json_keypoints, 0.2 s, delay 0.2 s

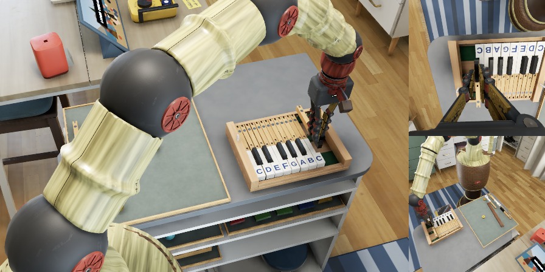R 579 -483 816, 0 1 -100, -29 96 1, 10. Base. Camera -278 -196 1754, 66 1 -75, 2 -100 1
{"arm": {"points": [579.2, -484.2, 935.6, 583.3, -496.9, 815.4, 574.8, -468.7, 815.8]}, "base": [0.0, 0.0, 0.000]}

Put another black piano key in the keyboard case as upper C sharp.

{"arm": {"points": [578.5, -484.1, 926.9, 581.2, -492.3, 806.7, 575.5, -473.2, 807.0]}}
